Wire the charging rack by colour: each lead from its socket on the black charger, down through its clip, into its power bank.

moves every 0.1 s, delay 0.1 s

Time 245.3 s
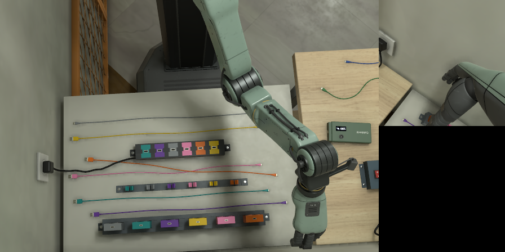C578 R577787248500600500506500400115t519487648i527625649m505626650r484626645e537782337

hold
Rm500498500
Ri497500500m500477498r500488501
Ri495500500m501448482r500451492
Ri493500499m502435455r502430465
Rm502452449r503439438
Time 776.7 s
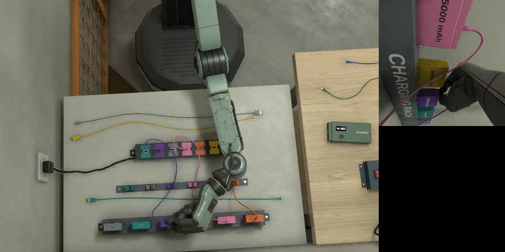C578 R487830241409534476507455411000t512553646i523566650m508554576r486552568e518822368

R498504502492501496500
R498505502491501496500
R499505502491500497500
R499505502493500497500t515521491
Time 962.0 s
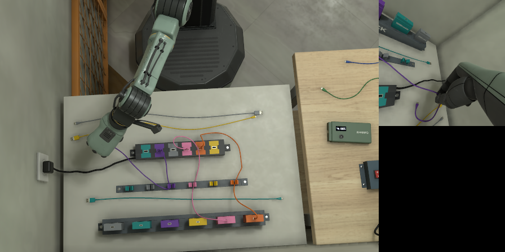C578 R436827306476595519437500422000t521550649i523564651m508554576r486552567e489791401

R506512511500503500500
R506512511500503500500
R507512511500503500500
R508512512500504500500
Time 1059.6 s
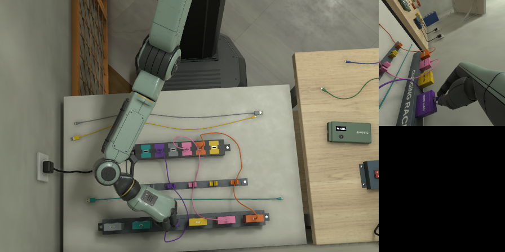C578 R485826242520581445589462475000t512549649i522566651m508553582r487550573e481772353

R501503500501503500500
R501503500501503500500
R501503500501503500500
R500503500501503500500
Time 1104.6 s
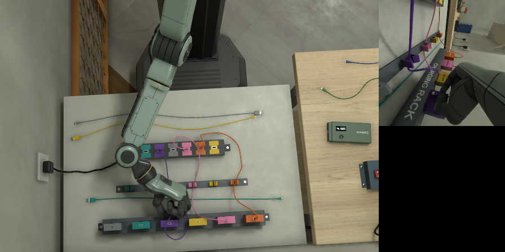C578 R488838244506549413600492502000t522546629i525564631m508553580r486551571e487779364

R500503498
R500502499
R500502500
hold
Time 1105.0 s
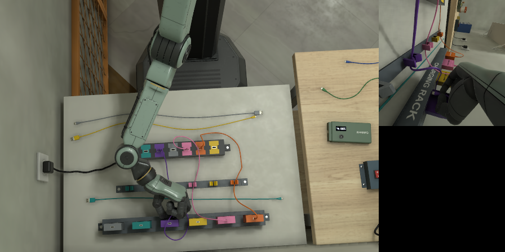C578 R488839243506549413600492502000t522546629i525564631m508553580r486551571e487779363

hold
hold
Rm500499502r500499501
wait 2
Rr500500501
hold
R500501500
hold
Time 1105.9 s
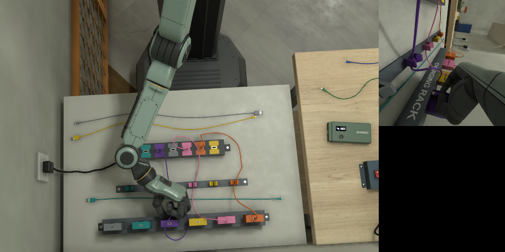C578 R488839243506549413600492502000t522546629i525564631m508552581r486550573e487779363

R500501500
R500502500
hold
R501502500
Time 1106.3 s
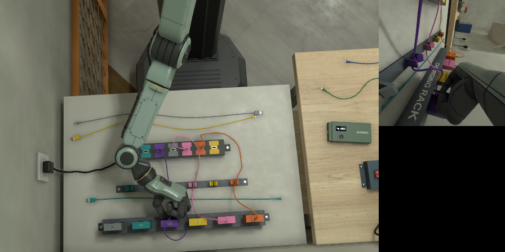C578 R488839243506549413600492502000t522546629i525564631m508552581r486550573e487778363

R501503500
hold
R500503500
hold
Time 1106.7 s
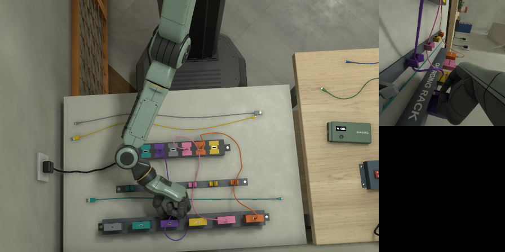C578 R488840243506549413600492502000t521546629i525564631m508552581r486550573e487778363

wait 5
R501503500t501502499i500498499m500500501
Rm500500502r500499501
R501504500
hold
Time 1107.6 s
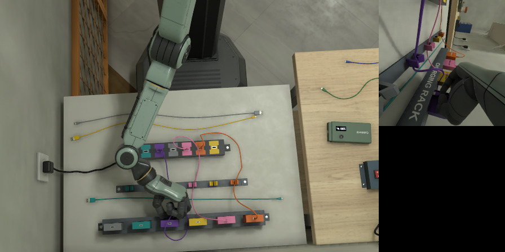C578 R488840243506549413600492502000t520546628i525565631m508552583r487549574e487778363

Rr500500501
Rm500500501
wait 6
Rm500500501r500500501
Rt502501500i500500499m499500503r500500503
Rt502500500i500502499r500499504
Rt502499500i500503499m500500503r500499504
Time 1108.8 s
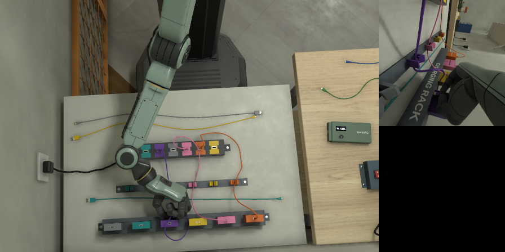C578 R488840243506549413600492502000t521546629i525566631m508552586r486549577e487778362

Ri500502500m500500503
R500500499i500502500
Ri500501500
hold
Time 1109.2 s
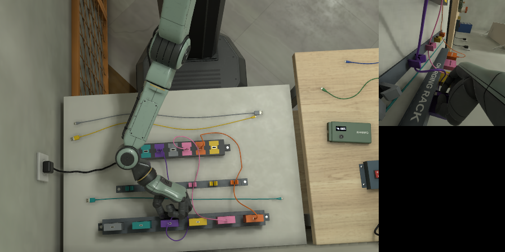C578 R489841243506549413600492502000t522545629i525568630m508552589r487548579e487778362

Ri500499500
hold
hold
hold
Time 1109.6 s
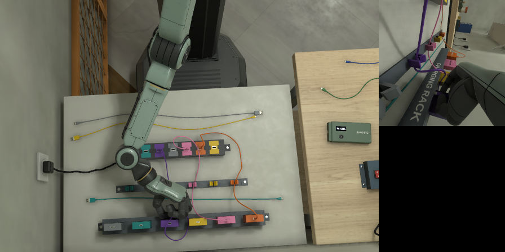C578 R488841243506549413600492502000t522545628i525568630m508552589r487548579e487778362

hold
hold
hold
hold
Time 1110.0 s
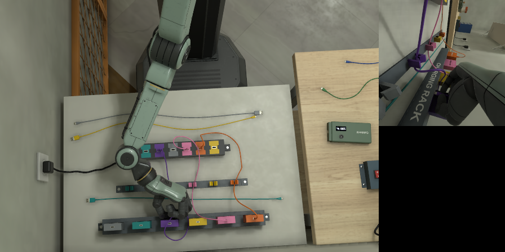C578 R488841243506549413600492502000t522545628i525568631m508552589r487548579e487778362

hold
R500501501
R500501502
R500501502
hold
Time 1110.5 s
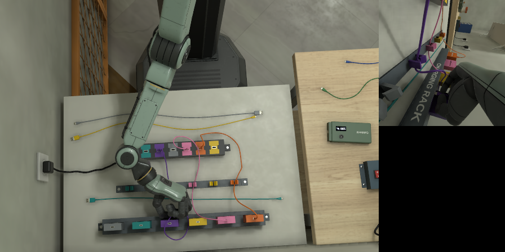C578 R488841244506549413600492502000t522545628i525568631m508552589r487548579e487778363

R500501501t500501500
R500501502
hold
R500500501
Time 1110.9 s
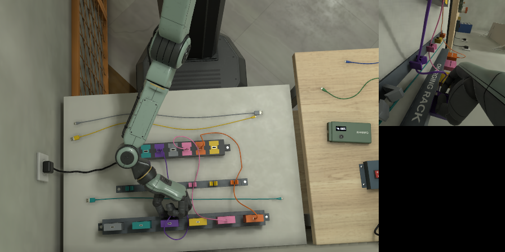C578 R488841244506549413600492502000t522545629i525568631m508552589r487548579e487779363

R500501501
R500501501
hold
hold
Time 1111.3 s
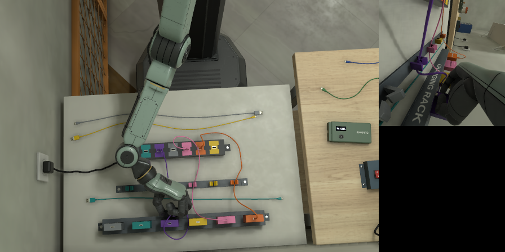C578 R488841245506549413600492502000t522545629i525568631m508552589r487548579e487779363

R500499500i499500500
hold
R500498499
hold
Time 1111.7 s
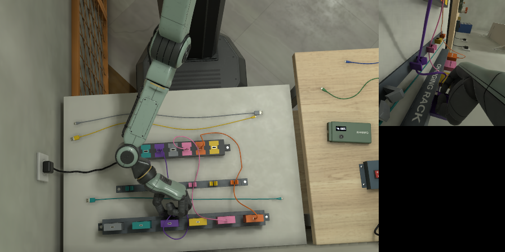C578 R488841244506549413600492502000t522545629i524568631m508552589r487548579e487779363

hold
hold
hold
Rm499500498r500500498
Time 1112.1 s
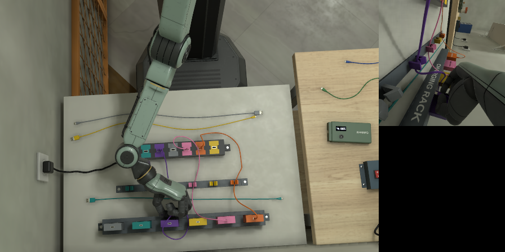C578 R488841244506549413600492502000t522545629i524568631m508552589r487548579e487779363

hold
hold
Rm500500498r500500498
hold
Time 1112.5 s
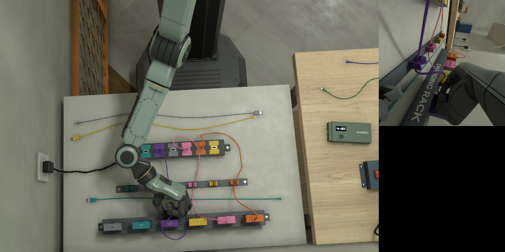C578 R488841244506549413600492502000t522545629i524568631m507552587r487548577e487779363

Rm500500498
Rm500500498r500499499
Rr500499499
Rm500500498
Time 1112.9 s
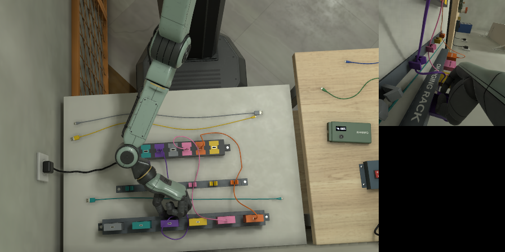C578 R488841244506549413600492502000t522545629i524568631m507552584r487547575e487779363

Rr500500499
Rr500500499
Rm500499499
Rr500499499
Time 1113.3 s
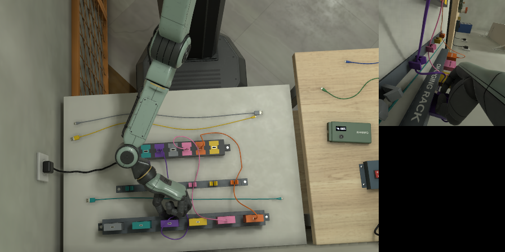C578 R488841244506549413600492502000t522545629i524568631m507552583r487547574e487779363

Rm500499499r500499499
Rt500499500m500500502r500500501
Rt500496500i500504500m500502505r500502506
Rt500495500
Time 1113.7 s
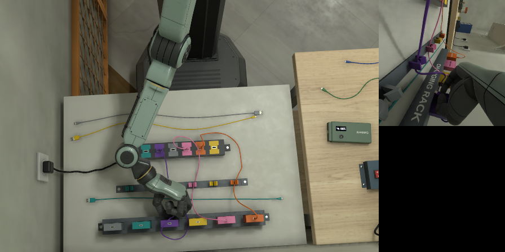C578 R488841244506549413600492502000t522544629i524569631m507552584r487547576e487779363

Rm500502504
Rm500500503
hold
hold
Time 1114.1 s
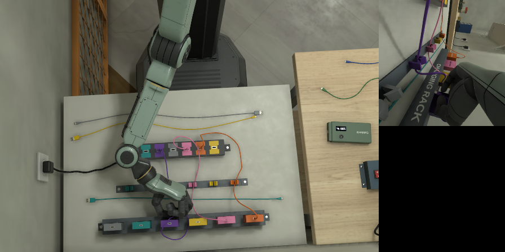C578 R488841244506549413600492502003t522540629i524572631m507553589r487549580e487779363

hold
hold
hold
hold
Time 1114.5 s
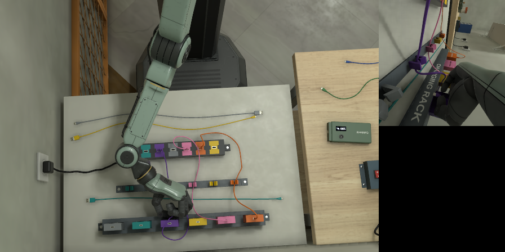C578 R488841244506549413600492502003t522540629i524572631m507553589r487549580e487779363

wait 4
R500500499
R499500498
R499500498
R499500498
R499500498
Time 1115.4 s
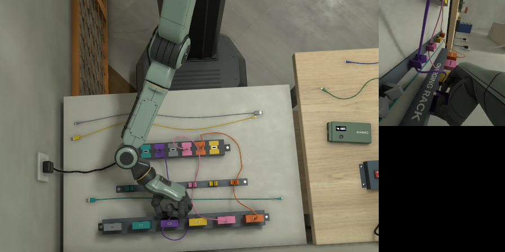C578 R488841243506549413600492502003t522540629i524572631m507553589r487549580e486778362

R499500498
R499501499
hold
hold
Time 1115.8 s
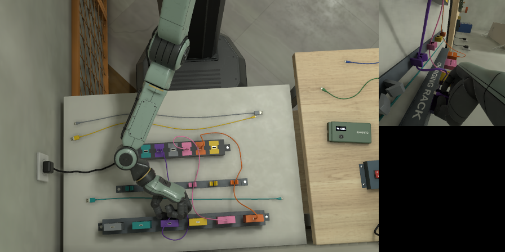C578 R488841243506549413600492502003t522540629i524572631m507553589r487549580e486778361

R500499500
hold
hold
hold
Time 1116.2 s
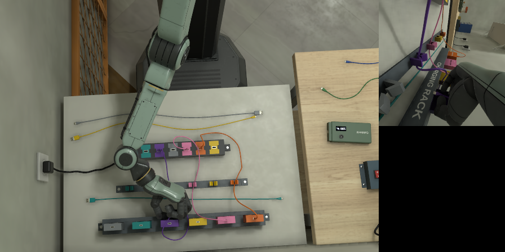C578 R488841243506549413600492502003t522540629i524572631m507553589r487549580e486778362

R500501500t500504500i500496500
R499502500t500506500i500495500
Ri500495500
Rt500504500i501495500
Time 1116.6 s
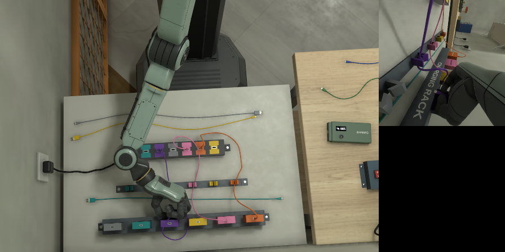C578 R487841243506549413600492502000t522545629i524568631m508553589r487549580e486778361

Rt500503500i501495500
Rt500500499i500498499
Rt501504498i501495497m500500498r500500498
Rt501507496i501492495m500500496r500500496
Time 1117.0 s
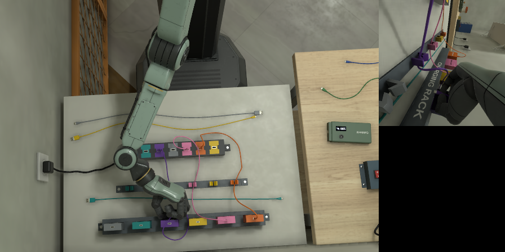C578 R487841243506549413600492502000t522546629i525566631m508553589r487549580e486778361

Rt501508497
Rm500500496r500500496
Rm500500496r500500497
Rr500500497
